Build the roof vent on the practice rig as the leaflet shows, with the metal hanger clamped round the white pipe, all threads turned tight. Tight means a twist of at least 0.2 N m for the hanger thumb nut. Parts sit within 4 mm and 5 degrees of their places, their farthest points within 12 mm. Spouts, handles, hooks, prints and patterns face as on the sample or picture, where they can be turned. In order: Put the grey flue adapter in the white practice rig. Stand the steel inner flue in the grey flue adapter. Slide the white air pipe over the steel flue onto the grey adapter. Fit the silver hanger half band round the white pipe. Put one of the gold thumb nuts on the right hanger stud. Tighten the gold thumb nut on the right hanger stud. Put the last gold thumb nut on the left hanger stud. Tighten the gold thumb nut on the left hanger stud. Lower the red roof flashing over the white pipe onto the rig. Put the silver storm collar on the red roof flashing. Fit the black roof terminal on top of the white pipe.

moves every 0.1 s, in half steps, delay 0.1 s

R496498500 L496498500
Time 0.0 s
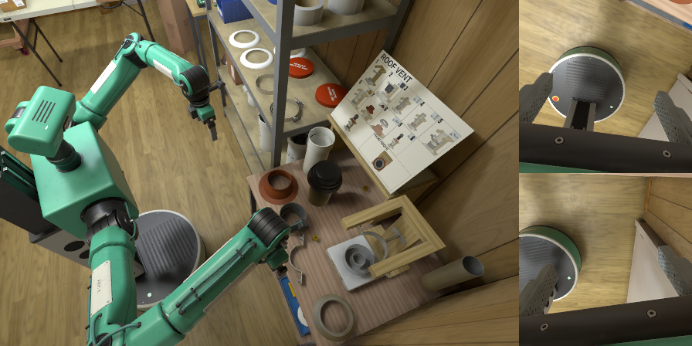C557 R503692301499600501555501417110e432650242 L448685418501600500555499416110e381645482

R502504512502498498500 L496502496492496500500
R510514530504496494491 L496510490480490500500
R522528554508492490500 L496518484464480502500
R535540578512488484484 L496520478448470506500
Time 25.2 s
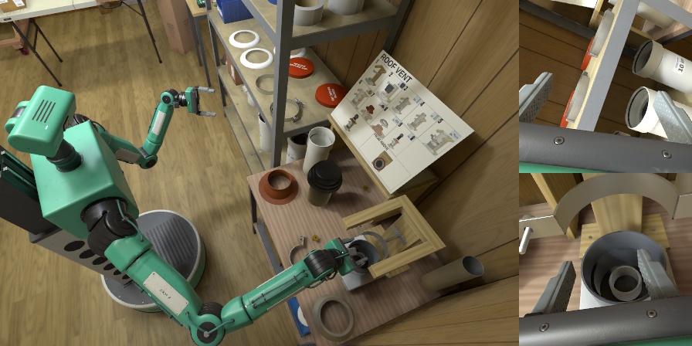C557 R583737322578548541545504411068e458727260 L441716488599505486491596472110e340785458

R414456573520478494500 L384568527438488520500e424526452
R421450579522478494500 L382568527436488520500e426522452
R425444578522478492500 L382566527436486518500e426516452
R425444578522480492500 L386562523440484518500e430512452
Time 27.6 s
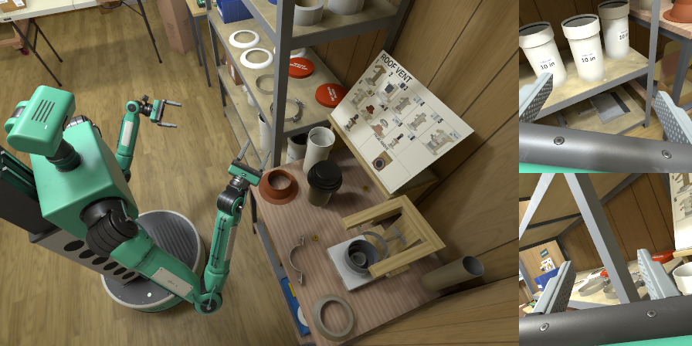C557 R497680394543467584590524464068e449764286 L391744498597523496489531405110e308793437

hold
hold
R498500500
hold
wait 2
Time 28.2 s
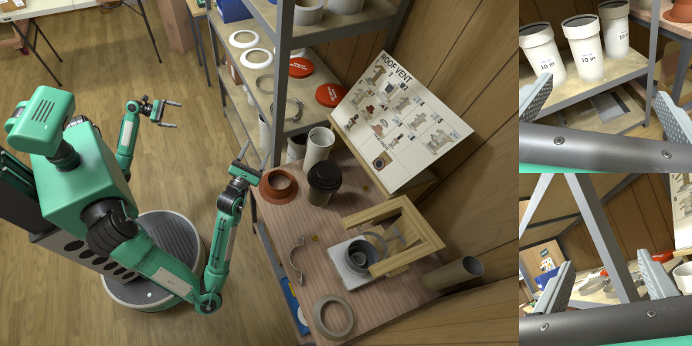C557 R497681394543467584590524464068e449764286 L391744498597523496489531405110e308793436

R498496500 L498498500
R498490500e500492500 L498492500e500492502
R498482500e500484500 L498482500e500482502
R498472498e498474500 L498472498e500472500
R498464498e498466500 L498464498e502464500
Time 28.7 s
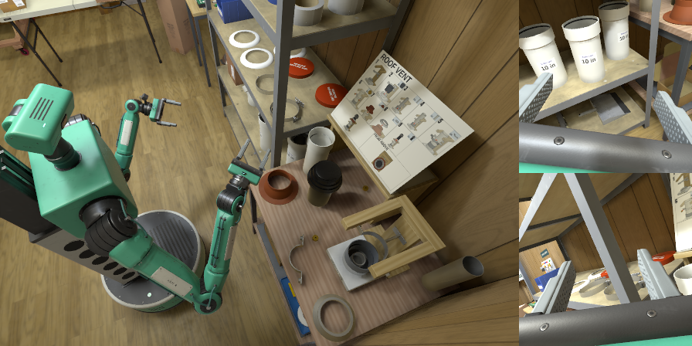C557 R497678394543467584590524464068e449762286 L391742498597523496489531405110e308791437

R498456500e502458500 L498456500e502458502
R498448500e506454502 L498448500e502456508
R498446500e506454504 L498446500e502456510
R498448498e504454502 L498450500e502456508
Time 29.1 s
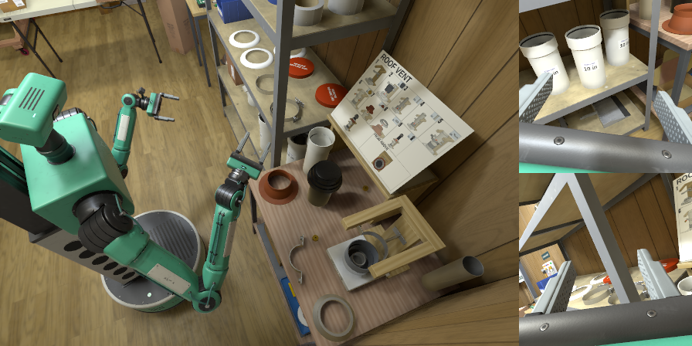C557 R497668394543467584590524464068e449754287 L391732498597523496489531405110e308783437

R496454498e502456500 L498456500e502458502
R496458500e498460500 L498460498e500458498
R498458500e498460500 L498460498e500458498
R498456500e500458500 L498456500e502458502
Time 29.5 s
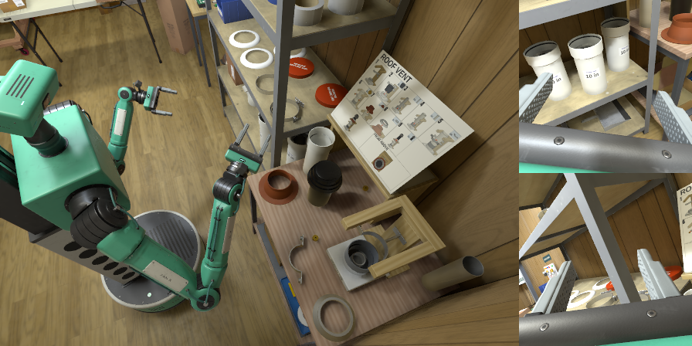C557 R497659394543467584590524464068e450744287 L391723498597523496489531405110e308774438

R498456498e500458500 L498458500e502458502
R498456500e500458500 L498456500e500458502
R498458500e500458500 L498458500e500458500
R496456500e500458500 L498456500e502458502
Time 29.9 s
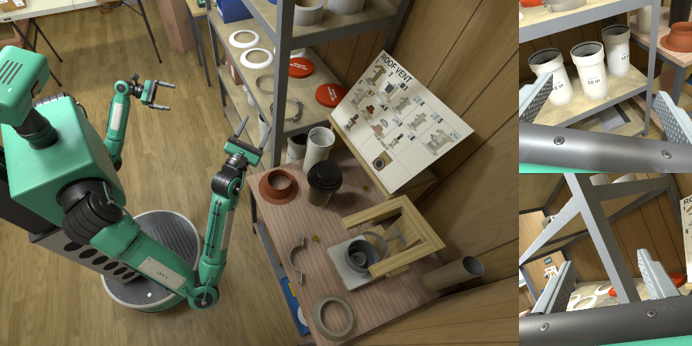C557 R497650394543467584590524464068e450735287 L391713498597523496489531405110e308765438

R496458498e500458500 L498458498e502458500
R498456498e500458500 L498456498e502458502
R498458498e500460500 L498460500e500458500
R498456500e500458502 L498458500e502458502
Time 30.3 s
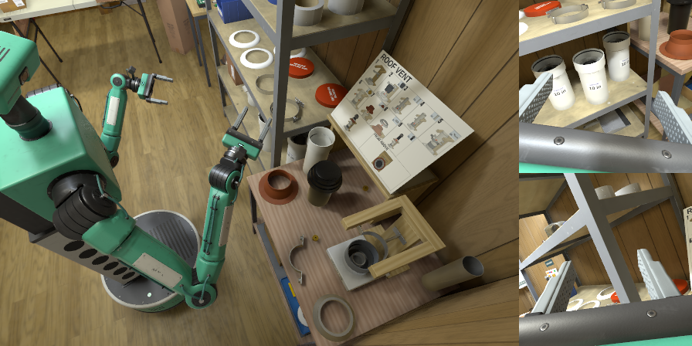C557 R497641394543467584590524464068e450726287 L391704498597523496489531405110e308756438

R498456500e500458502 L498458500e502458500
R498454500e502456502 L498454498e502458502
R496456498e500458500 L498458498e500458502
R496458498e500460500 L498458500e500458502
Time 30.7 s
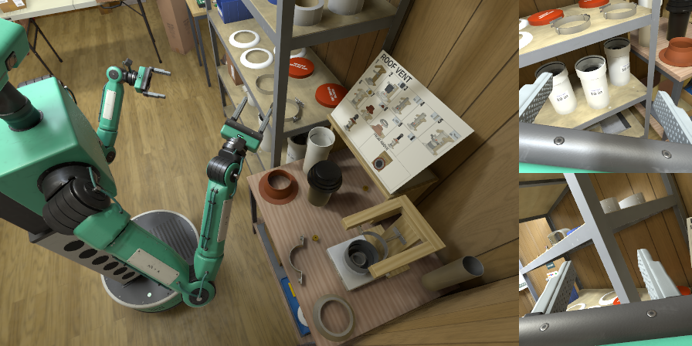C557 R497632394543467584590524464068e450717287 L391696498597523496489531405110e308747438

R498458500e500458500 L498458500e502458502
R498458500e500458500 L498458500e502458500
R498458500e498460500 L498460500e502458498
R496462498e496460498 L496464500e500458494
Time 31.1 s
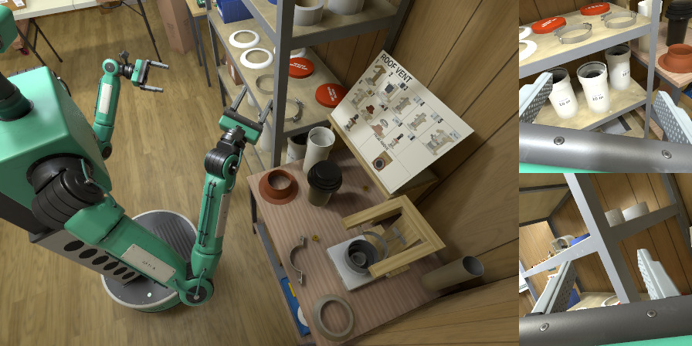C557 R497624394543467584590524464068e450709287 L391688498597523496489531405110e308738438

R496470498e492466496 L496470498e500462492
R498482500e494478496 L498480498e500476496
R498492500e500490500 Le502490500
R498496500e502498502
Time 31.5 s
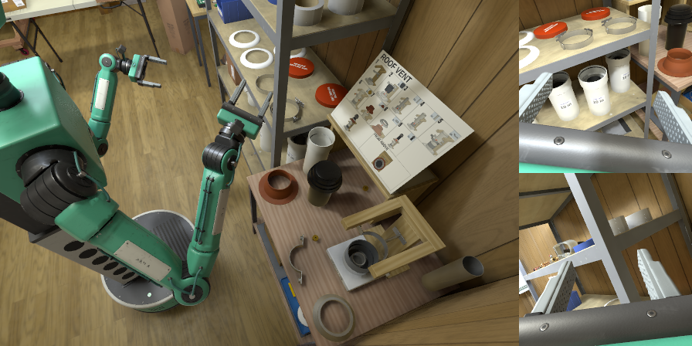C557 R497618394543467584590524464068e449702286 L391682498597523496489531406110e308731436

Re502500502
hold
hold
B502499500
B509497501
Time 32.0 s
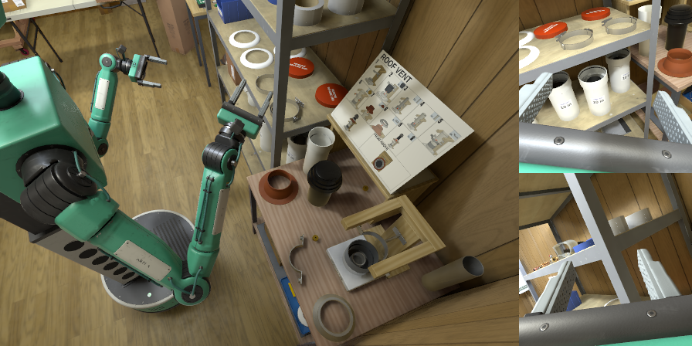C557 R497618394543467584590524464068e449701286 L391682498597523496489531405110e308730436

B519493503
B530489505
L506500502500500502500 B539485507
B547482508
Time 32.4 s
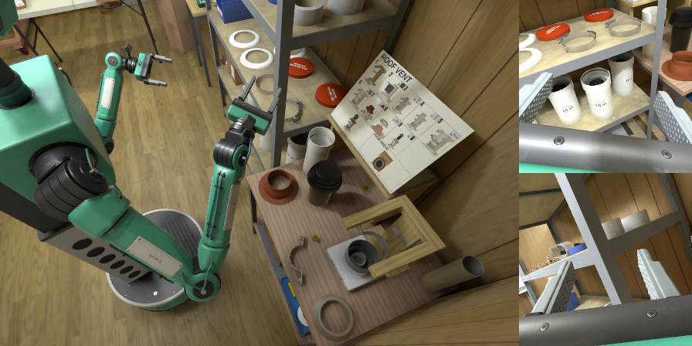C557 R505618398542467585590524465068e457701289 L399682501597523497490531405110e315730438

B554479508
B559477509
B561477510
B562477510
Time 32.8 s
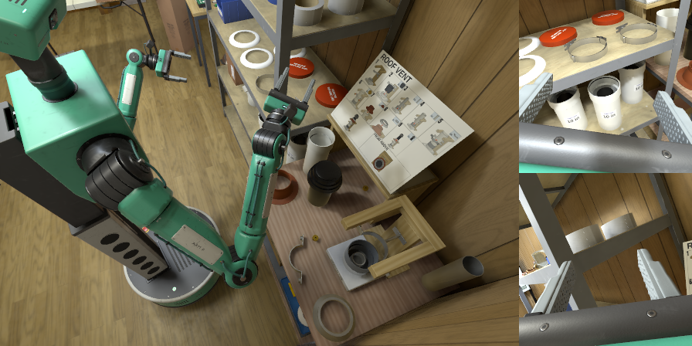C557 R530618408540467586591524467068e482701297 L421682508597524500492531405110e336730443

B562477510
B559478509
B553480509
B546482508
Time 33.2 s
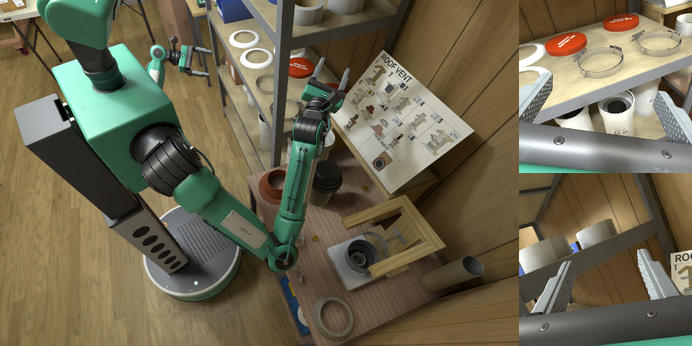C557 R555618419537467587592524470068e511701308 L443682517597524502495531405110e361730449

B539485506
B530489504
B519493503
B508497502
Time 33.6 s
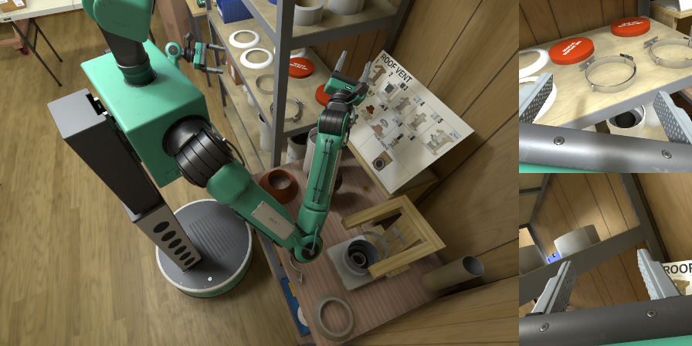C557 R570618427536467587593525471068e529701315 L457682522597524504496531405110e377730454

hold
hold
hold
hold
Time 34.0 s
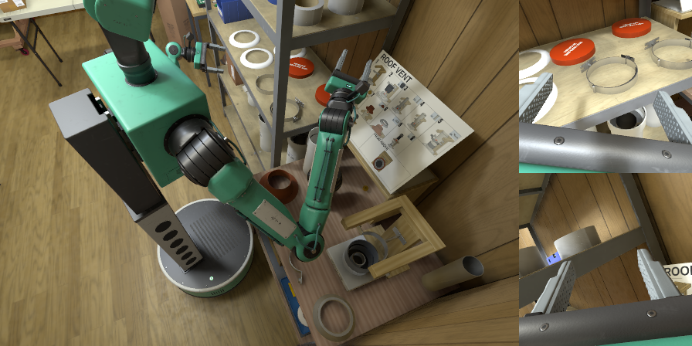C557 R570618427535467587593524472068e532701316 L456682522597523504497531405110e378730454

hold
hold
hold
R508510482492502510500
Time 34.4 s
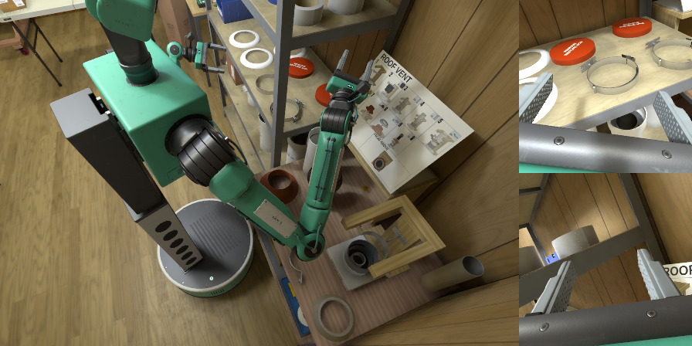C557 R571618427535467588593524472068e532701316 L457682522597524504497531405110e379730454

R526528462482506522500
R544546436472510534500
R553560416464514542504
R559568400462520548500
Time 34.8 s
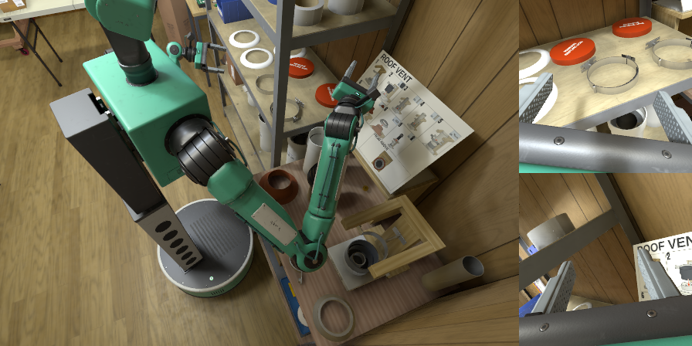C557 R578626418544488589585536462069e532697307 L457682522597524504497531405110e379730454

R561570394464526548500
R561570392468528546500
R559570390470530542505
R557568386472532540500
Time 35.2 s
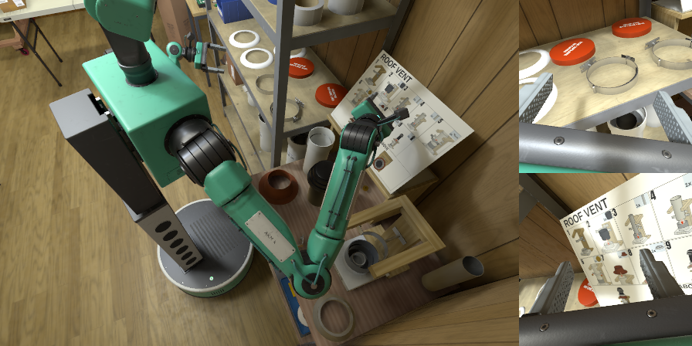C557 R591641395557527578562549438077e530685288 L457682522597524504497531405110e379730454

R557566384474534536500
R557566386478536534500
R557566386478538532507
R557564388478538528500
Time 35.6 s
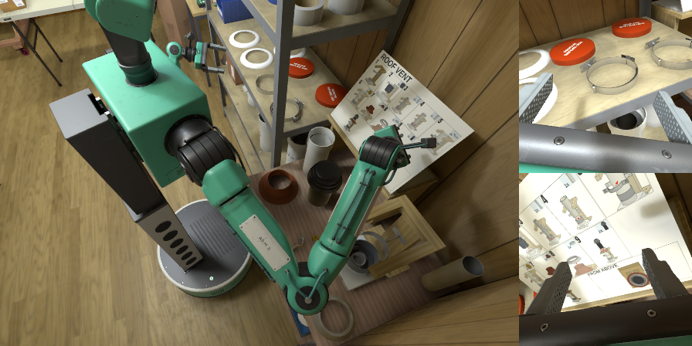C557 R602654374562552559535549420077e526678279 L457682522597524504497531405110e379730454

R559564388480538526500
R565564390480540524500
R569562392480542524500
R573558396480544520500
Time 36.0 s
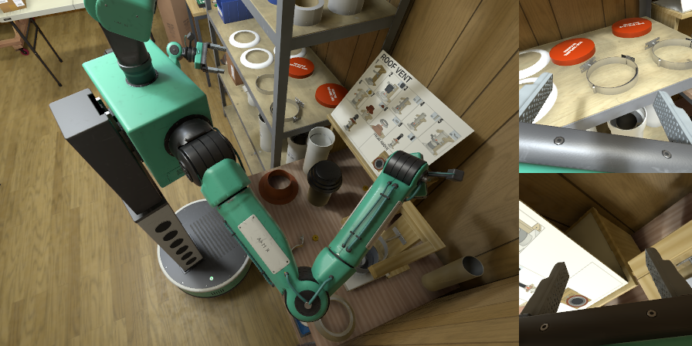C557 R618669348561574529497538408084e525673275 L457682522597524504497531405110e379730454

R577558401480546518500
R579556407480546516500
R579554409478546514500
R581562413478550514500
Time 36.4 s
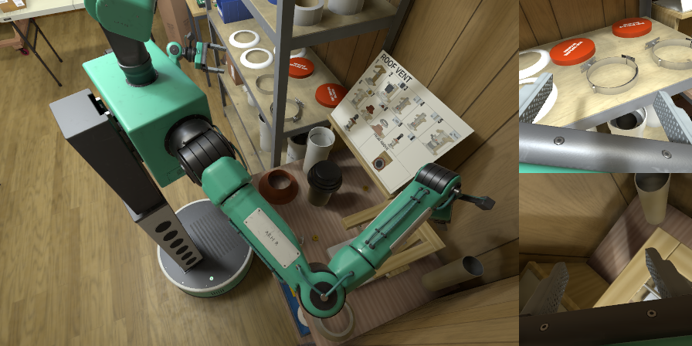C557 R635681327555584498463522410084e531664275 L457682522597524504497531405110e379730454

R581568421478552512500
R574574438478552508500
R562574454480548504500
R542562472484538502500
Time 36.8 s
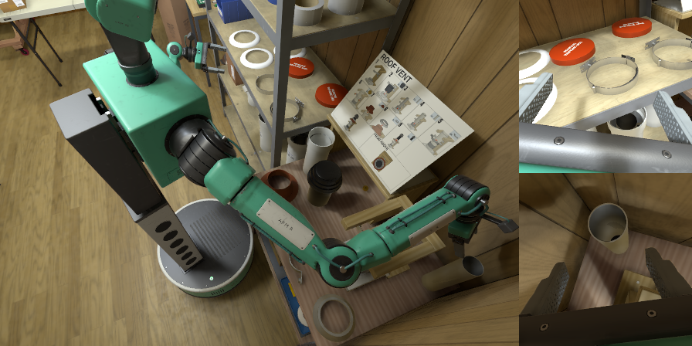C557 R651697311540586467430505429084e543667291 L457682522597524504497531405110e379730454

R526542486488526500500
R512520496492512498500
hold
hold
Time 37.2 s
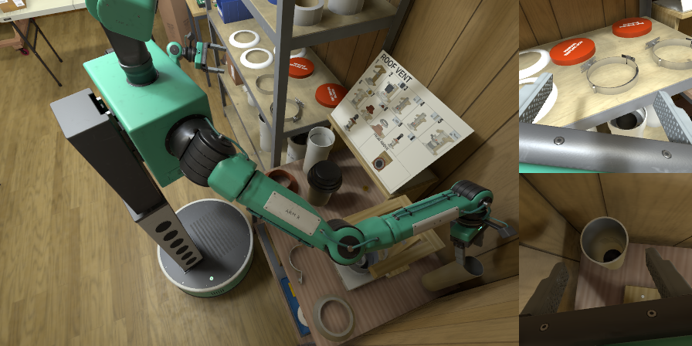C557 R657705307533583455419500441084e550669305 L457682522597524504497531405110e379730454

hold
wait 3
R496496502
hold
hold
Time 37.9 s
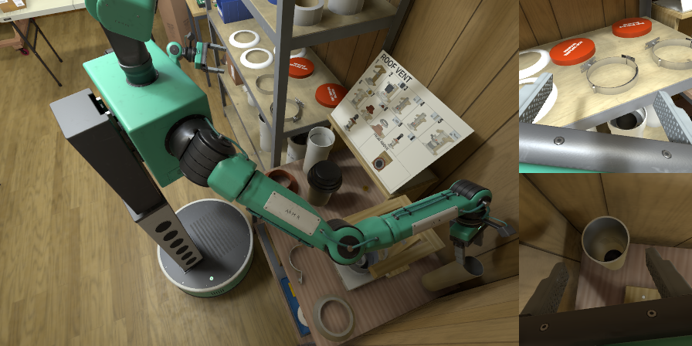C557 R657705308533583455420500440084e550669305 L457682522597524504497531405110e379730454

hold
R502512490
R508530480
R512542474
R514546474
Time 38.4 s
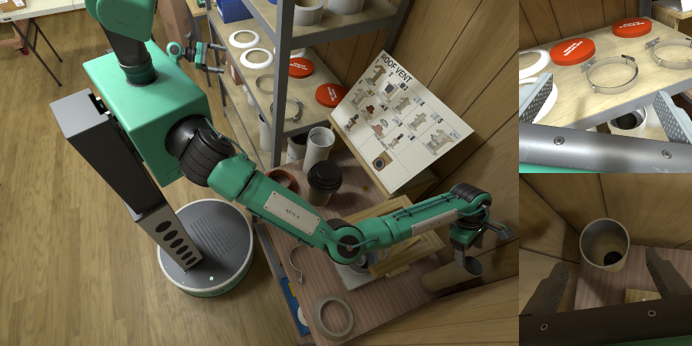C557 R658708306533583455420500440084e550670306 L457682522597524504497531405110e379730454

R514542478
R512534480
R508522486
R504516490
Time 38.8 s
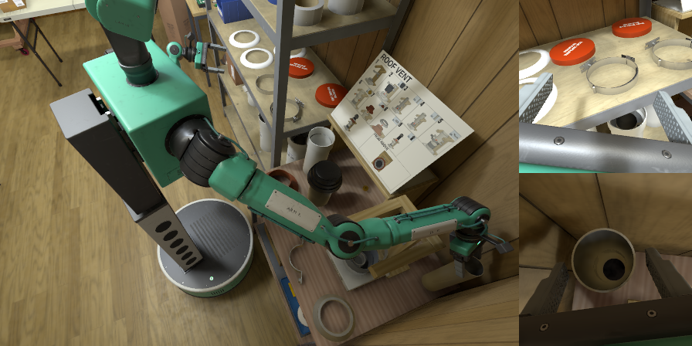C557 R661717301533583455420500441084e551671310 L457682522597524504497531405110e379730454

R500508494
hold
hold
R496494500500500500460
